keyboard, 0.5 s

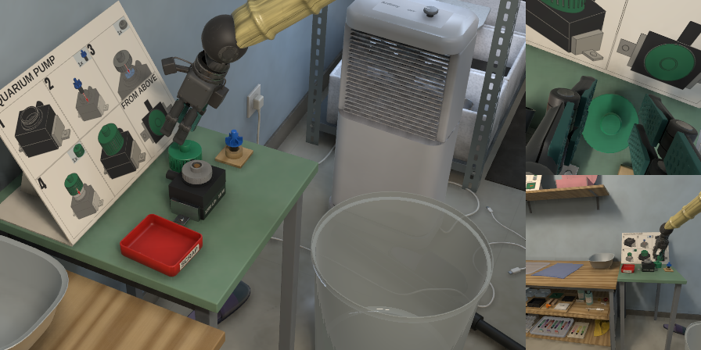R -148 1011 1402, -40 91 11, 36 5 93, 42. Camera 1109, 1 63 78, 100 -1 0

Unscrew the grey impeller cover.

> d9 r18 s24 k19 e51 l3
